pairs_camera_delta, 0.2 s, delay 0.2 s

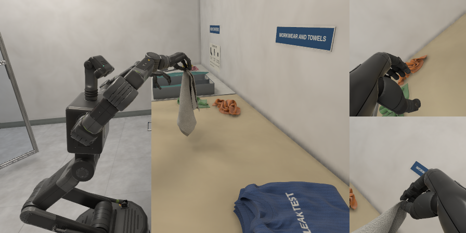R 58 -251 1211, 61 46 65, 52 -85 11, 0, tips 14 39 124, 21 52 126, 3 52 125, -12 47 122, -28 49 109. L -72 -219 1638, 48 82 30, -88 43 22, 57, tips 15 -10 125, 21 -83 126, 4 -83 126, -12 -83 122, -27 -85 109. Base. Camera 1458, -6 -93 -37

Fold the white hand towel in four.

R: position x=+10 y=-7 z=+12 rotation rx=+0.3 ry=-1.1 rz=-0.7 grip=+1 thumb thumb_x=+5 thumb_y=+36 thumb_z=-19 index index_x=-2 index_y=-22 index_z=-11 middle middle_x=+1 middle_y=-10 middle_z=-5 ring ring_x=+0 ring_y=+0 ring_z=+0 little little_x=+0 little_y=+0 little_z=+0 | L: position x=+1 y=+0 z=+1 rotation rx=+0.2 ry=+0.3 rz=+0.6 grip=+1 thumb thumb_x=+0 thumb_y=+0 thumb_z=+0 index index_x=+0 index_y=+0 index_z=+0 middle middle_x=+0 middle_y=+0 middle_z=+0 ring ring_x=+0 ring_y=+0 ring_z=+0 little little_x=+0 little_y=+0 little_z=+0 | base forward=+0 left=+0 turn_left=+0.0
